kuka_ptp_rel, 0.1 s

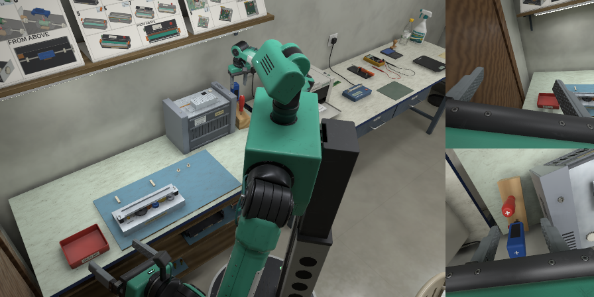R joints 138 119 -123 85 66 -98 27, 275 -811 277, 0 -4 -100, 83 56 -2, 65. L joints 11 27 62 135 92 -92 141, 396 459 567, 89 -45 -7, -44 -81 -38, 110. Torso joints 772. Base. Camera 101 849 1278, 11 -74 -66, -99 -17 2

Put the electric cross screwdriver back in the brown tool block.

R: PTP_REL {A1 -1.79, A2 0.57, A3 0.81, A4 2.06, A5 0.65, A6 0.26, A7 1.33}
L: PTP_REL {A1 0.08, A2 0.13, A3 -0.10, A4 0.00, A5 -0.04, A6 0.03, A7 0.15}
SET_torso({t1 -0.9})
